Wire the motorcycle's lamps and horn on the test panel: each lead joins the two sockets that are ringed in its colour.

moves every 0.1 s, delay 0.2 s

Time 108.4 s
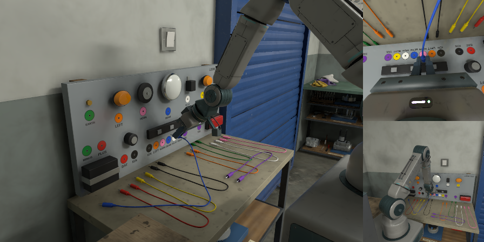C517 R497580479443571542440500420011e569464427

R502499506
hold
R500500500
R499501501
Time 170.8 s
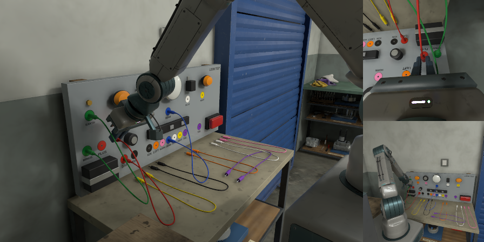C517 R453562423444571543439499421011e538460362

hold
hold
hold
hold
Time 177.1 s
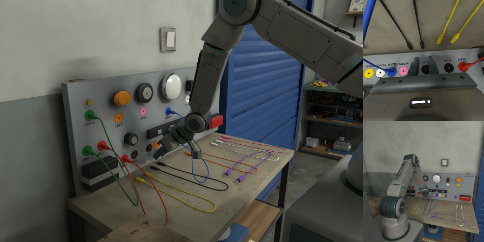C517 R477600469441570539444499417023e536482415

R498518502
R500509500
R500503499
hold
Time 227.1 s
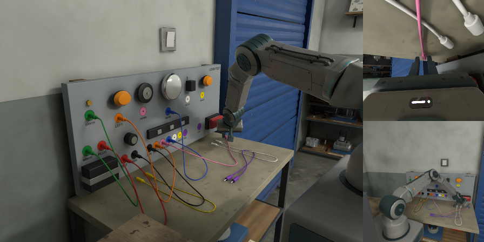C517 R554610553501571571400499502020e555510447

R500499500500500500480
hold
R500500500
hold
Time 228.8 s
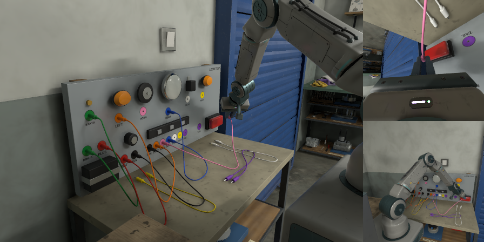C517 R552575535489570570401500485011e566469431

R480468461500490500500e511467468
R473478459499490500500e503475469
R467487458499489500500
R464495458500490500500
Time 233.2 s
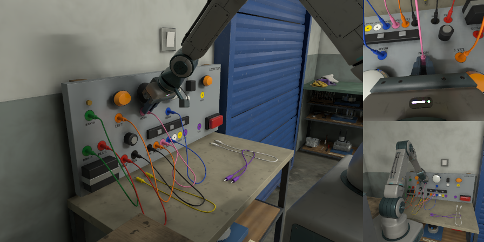C517 R470555465445572542439500421011e554455400

hold
R497500502
R501500499
R502500498
hold
R502500499
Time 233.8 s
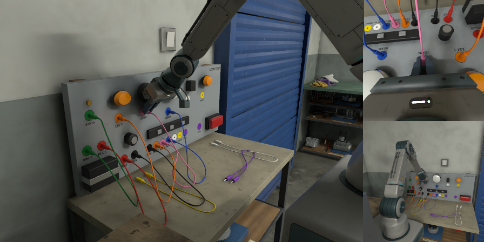C517 R470555465443570543439500421011e554454399

hold
R502500499500500500512
hold
hold
hold
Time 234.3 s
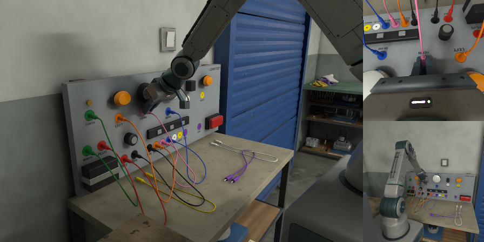C517 R471555465443570543439500421023e554454398

R502499499
R508492494
R517485488
R527483488
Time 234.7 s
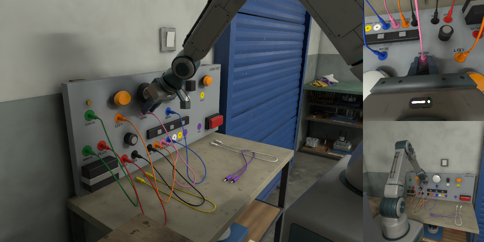C517 R471555464443570543439500421023e555453397

R535489493
R540502508
R542514523500501499500
R542521532
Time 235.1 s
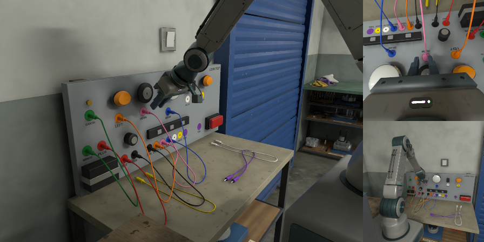C517 R483549461443570543439500421023e565447395

R541522532499501500500
R541522532
R540522533e511511530
R537523535500501500500e509514530
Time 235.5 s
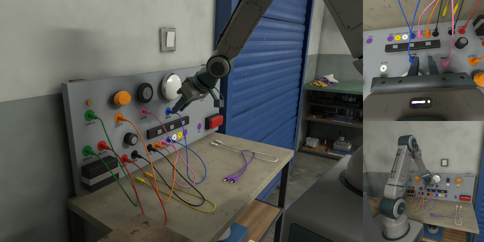C517 R501557474444570544438500422023e571449408

R534525537
R532527539500501500500
R530527540500501500500
R528527539
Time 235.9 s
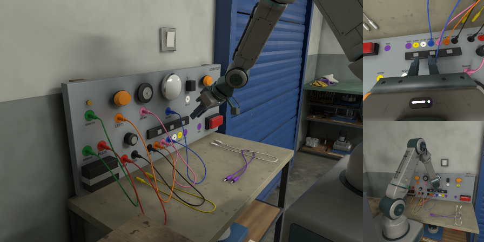C517 R516568489445570544437500422023e576456422

R527527540500501500500
R526528541
R526528541500501500500e513531531
R526528539
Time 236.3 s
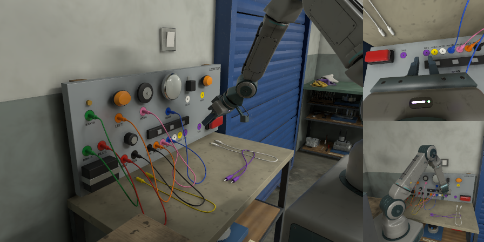C517 R527579506445571545436500423023e582467436

R525526537500501500500
R522522532
R517517525501501500500
R509509514
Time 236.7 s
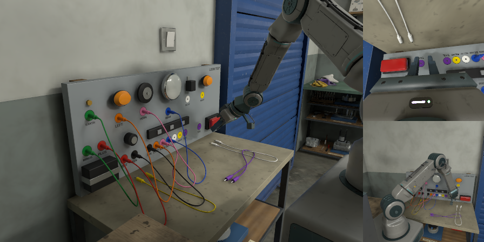C517 R537590523446571545436499424023e588480447

hold
hold
hold
hold
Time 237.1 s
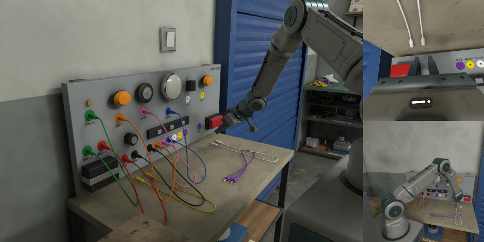C517 R541594528446570546435500424023e589483449

hold
R496511503
R492523506
R490532507500501500500
R492530506
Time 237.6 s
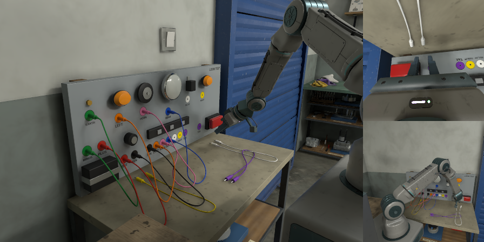C517 R539597528446570546435500424023e588487451

R496525503
R499518501
R500510500
hold
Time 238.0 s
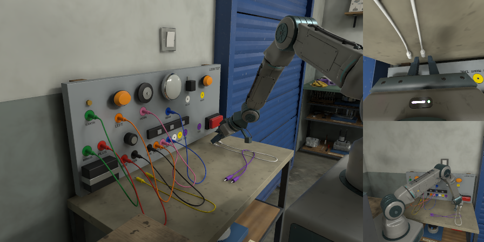C517 R537608531446570547434500425023e585496455

hold
hold
R500500500500500500477
hold
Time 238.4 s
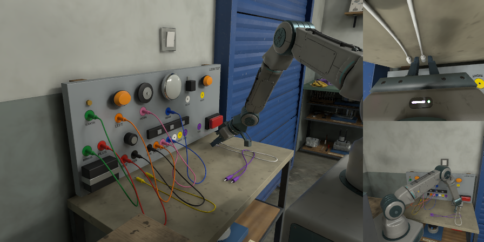C517 R537610530446570547434500425023e585497455

hold
hold
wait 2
R502488498
R503476495
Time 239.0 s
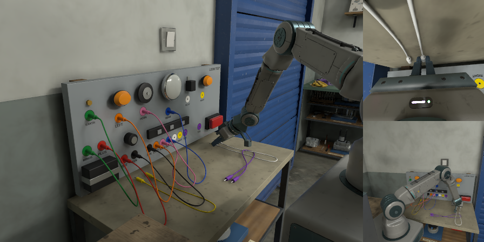C517 R537610530446570547434500425011e585497455

R500467487
R494466478500499500500
R484470469500498500500
R477477462
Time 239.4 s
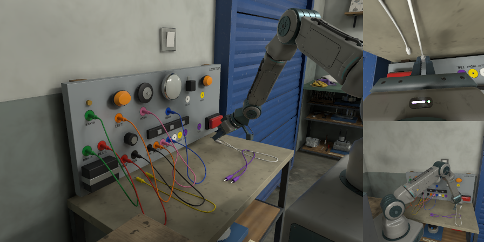C517 R537598525446570547435500424011e585486450

R472481460500498500500
R470481461
R468481463500498500500
R466482465e475480473
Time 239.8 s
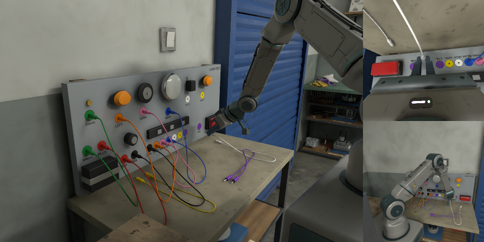C517 R526589509445570546436500423011e577474440

R464482469500498500500e476483474
R463483473
R468486480500499500500
R475490486
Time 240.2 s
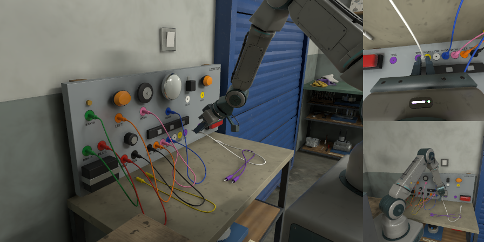C517 R511582495444570544438500421011e568466429

R485494493500499500500
hold
hold
hold
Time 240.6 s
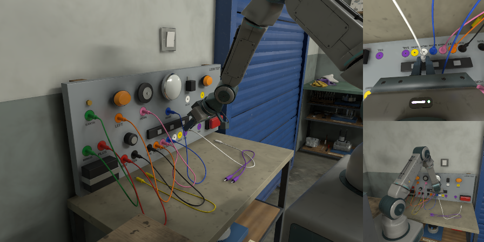C517 R504579491444570544439500421011e565465426

hold
R497509502
R495519504
R492526506
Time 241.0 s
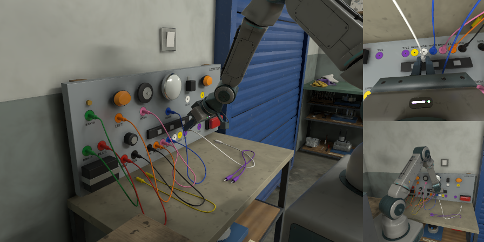C517 R504580492444570544439500421011e564466426

R492525506
R491518506
R490510507
R491503507
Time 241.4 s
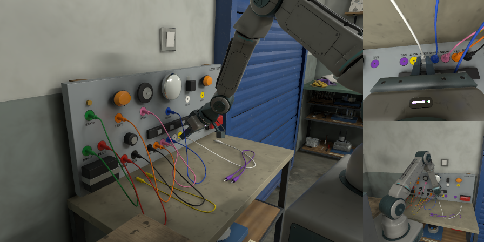C517 R501590494443570544439500421011e559474430

R493501506
R494499506
R494500505
hold
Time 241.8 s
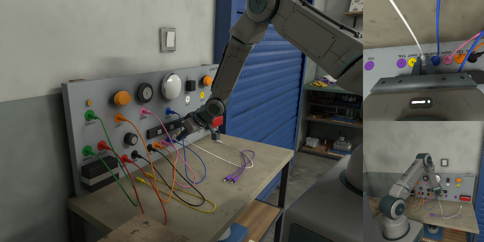C517 R497591497444570544439500421011e558476432

R497500502
hold
hold
R495500504
R492500506
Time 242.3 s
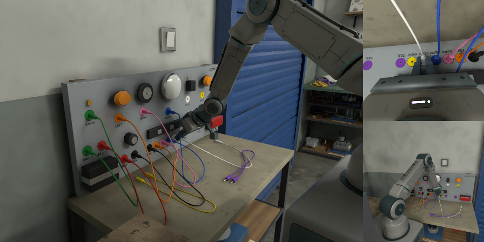C517 R497591497444570544439500421011e558477432

R491500507
R491500507
R492500506500500501500
hold
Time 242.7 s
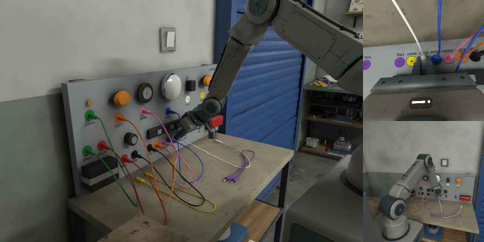C517 R495591498444571543439500421011e558478433

hold
R497500502
R501500499
R502500499
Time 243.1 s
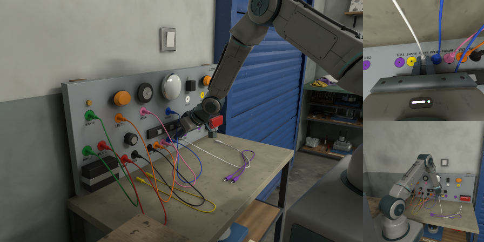C517 R495591498444571543439500421011e559477433

R502500499
hold
hold
R501500498500500500513
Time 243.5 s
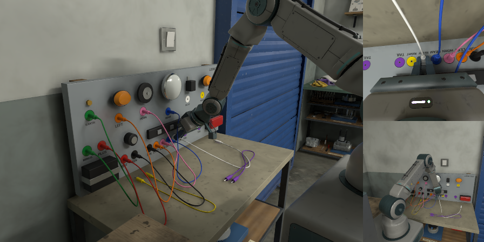C517 R495591498443570543439500421011e558477433

hold
hold
hold
R504496497
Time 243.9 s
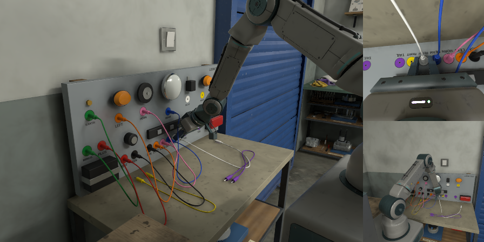C517 R496591498443570543439500421024e558477433

R511490492
R519483489
R526480492
R531485504e523484499
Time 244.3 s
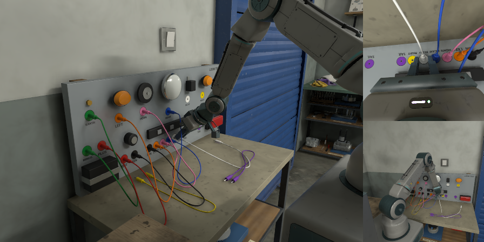C517 R500587495443570543439500421024e561472431

R535496521
R536506533
R537509537500501500500
R537510536
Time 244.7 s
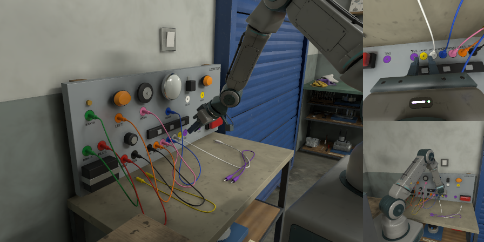C517 R514584502444570544439500421024e572470435

R536510535
R536511536
R536510536500501500500e529519519
R535510536e524520517
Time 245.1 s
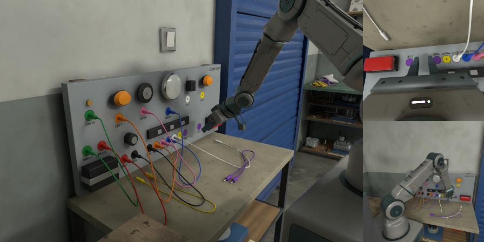C517 R529588518444570544438500421024e586477445

R534510535e519520515
R531509531
R526507525500501500500
R517504516
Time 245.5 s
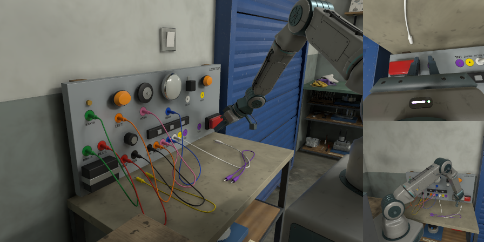C517 R543593532444570545438500422024e594485451

R507502507
R502500502500500500500
hold
hold
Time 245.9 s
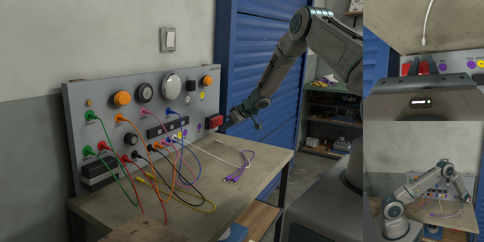C517 R547594537445570545437500422024e595488453

hold
R495511502500502500500
R490523505500504500500
R488532506500505500500
R490530505501505500500
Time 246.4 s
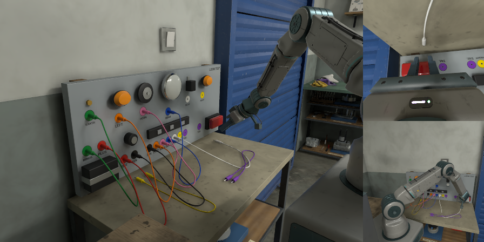C517 R546597537445570546436500423024e594492454

R494525502
R498518501
R500510501
hold
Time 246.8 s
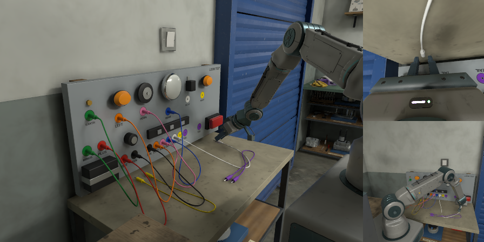C517 R542608539448570549432500427024e593501457

hold
R501500499500500499477
hold
hold
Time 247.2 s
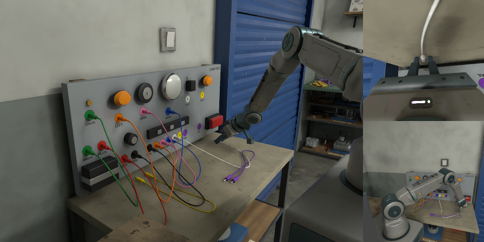C517 R542610539448570549432500427024e592501458

hold
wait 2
R501489499
R503477497
R503464492
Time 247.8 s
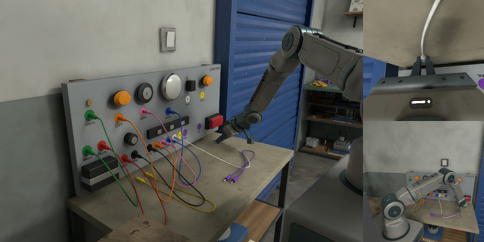C517 R543610539448570549432501427011e592500457

R500460486
R494458480499498500500
R487459475499497500500
R479462473500497500500
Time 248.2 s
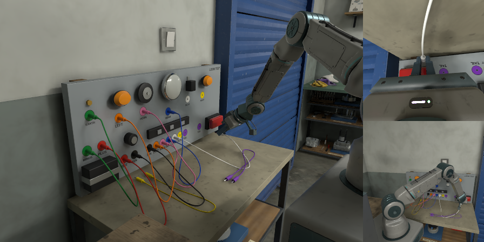C517 R543593534448570549432501426011e594485451

R473466472500497500500
R469470472500497500500
R467472473500497500500
R468472474500497500500
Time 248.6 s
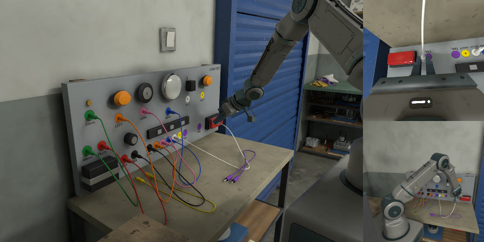C517 R534580523446570547435501424011e590472442

R470472475500497500500
R477475479500498500500
R482481484499498501500
R491490492
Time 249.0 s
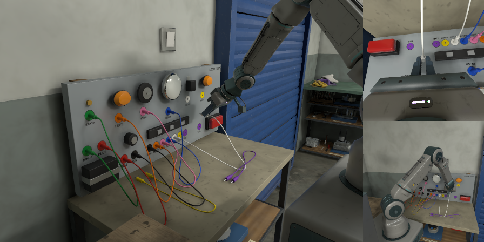C517 R522568513445570545438501421011e587463434

R497497497500499500500
hold
R500500500
hold
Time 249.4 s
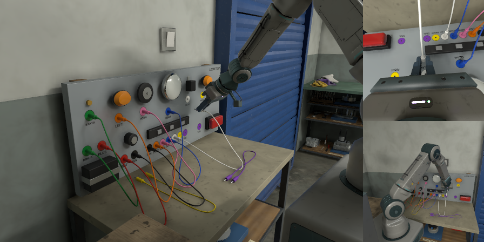C517 R518564509444570543439500420011e587461433

R500498501
R496489503
R492479506
R490476508
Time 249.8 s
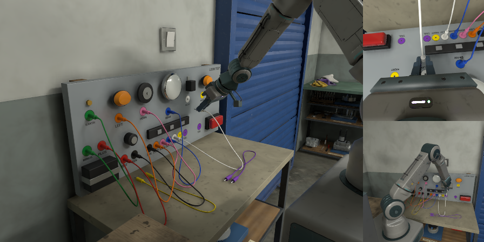C517 R518564509444570543439500420011e588461432

R488481508
R488489508
R490496508
R492499507
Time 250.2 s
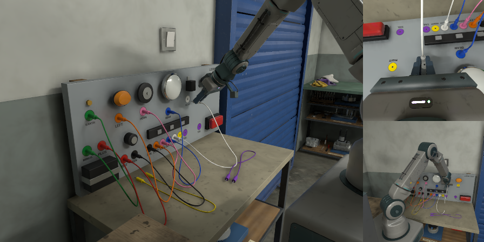C517 R514555512444570543440500420011e582459428

R493500506
R495500503
hold
R497500502
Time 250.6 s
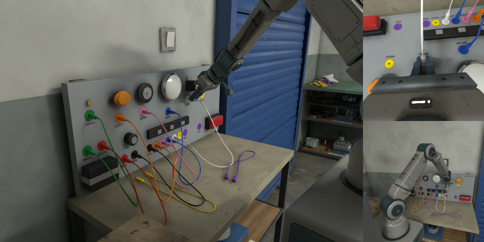C517 R511555515444571543439500420011e578461429

hold
R497500503
R494500505
R492500507
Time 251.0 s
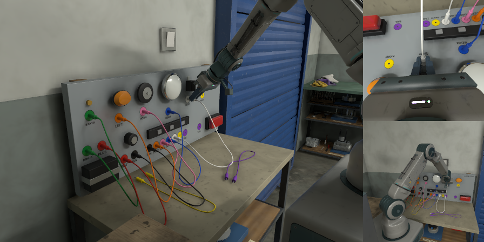C517 R511555515444571543439500420011e578461429

R492500507
R490500508
hold
hold
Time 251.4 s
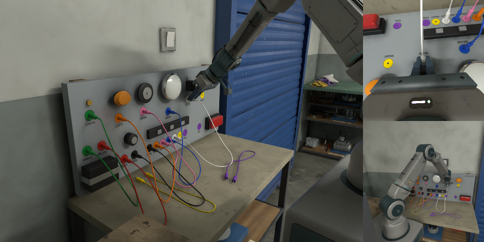C517 R510555516444571542440500420011e576462429

hold
hold
R498500502
R501500499
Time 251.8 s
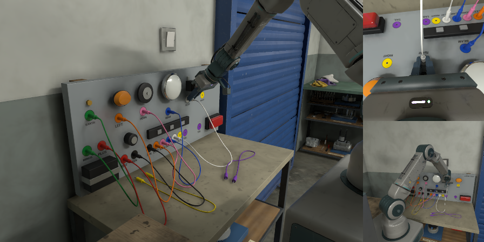C517 R509555516444571543440500420011e575462429

R501500498
hold
hold
R501500498500500500512
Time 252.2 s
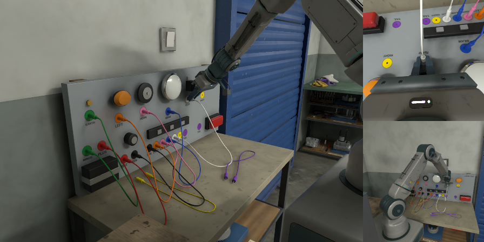C517 R509555516444570544439501421011e577461429

hold
hold
hold
R501499499
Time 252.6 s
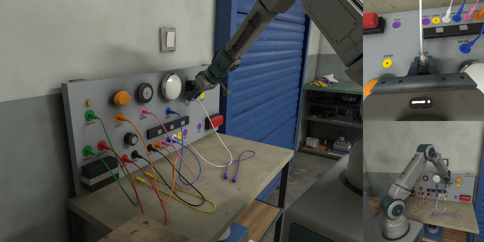C517 R509555516444570544439501421023e577461429

R508492494
R516486488500499500477e516486489
R523484480500494500500
R527490475499488500500
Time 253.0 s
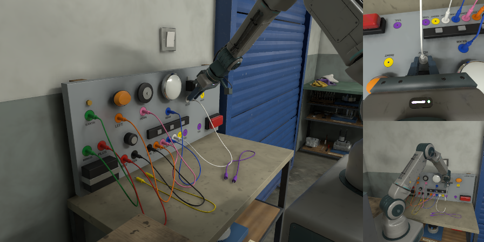C517 R512552513444570544440501420008e580458427

R524504471499479500500
R520519469500471500500
R517528469500468501500
R517530468499467501500
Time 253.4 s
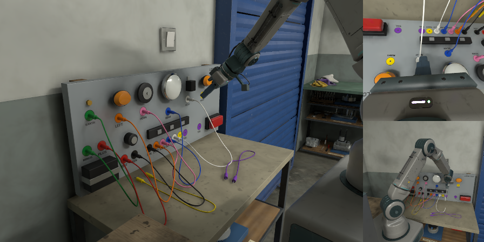C517 R522553502434570527463501407000e590455426

R517529467499467500500
R517529467500467500500e509520522
R517529467500467500500e508521522
R518529468500467500500e504522521
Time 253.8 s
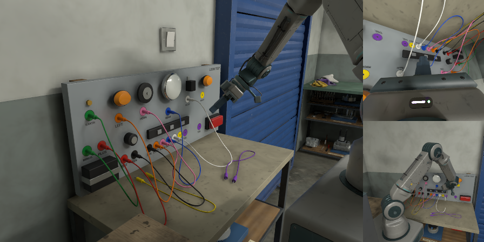C517 R530565489429570494510501400000e595462435

R518529468500467499500e499523519
R518529468499468499500
R518528468499468500500
R518528469500467500500e484521513
